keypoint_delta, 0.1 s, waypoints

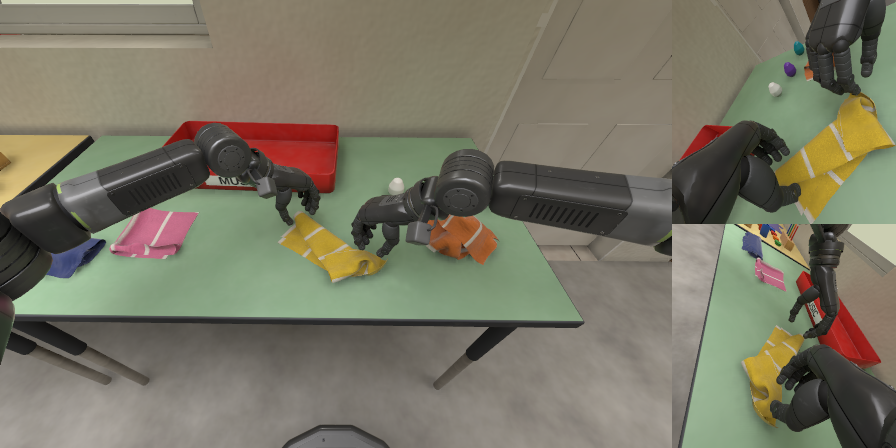R 71 429 332, -4 100 -4, -83 -1 56, 23, tips 15 28 124, 21 66 126, 4 66 125, -13 67 122, -28 68 109. L -79 434 429, 5 100 -3, -79 2 -61, 40, tips 15 -19 125, 21 -74 125, 4 -74 125, -13 -74 121, -28 -77 109. Base. Head 0 40. Camera 513, 0 74 68, 100 0 0

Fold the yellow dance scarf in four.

R515502503501500490495500514t500496500i500503500m500503500r500503500l500503500 L474500494514500496490500508t500499499i500501500m500500500r500500500l500500500 B500499500 E504500
